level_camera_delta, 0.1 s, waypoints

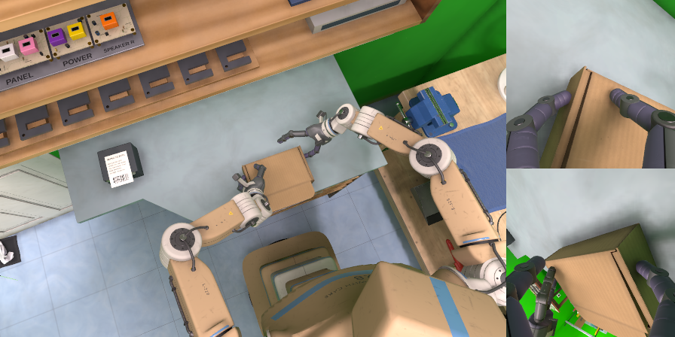R 152 1121 357, -62 77 -16, 78 57 -27, 104, tips 0 -60 146, 0 60 146. L 0 1141 274, -8 74 67, 69 -44 57, 43, tips 0 30 146, 0 -29 147. Base. Camera 2087, 1 97 25, 100 -1 0

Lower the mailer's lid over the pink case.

R510480500500502502484t500500501i500484502 L501502501499500499485t500498500i500509498 B500500500
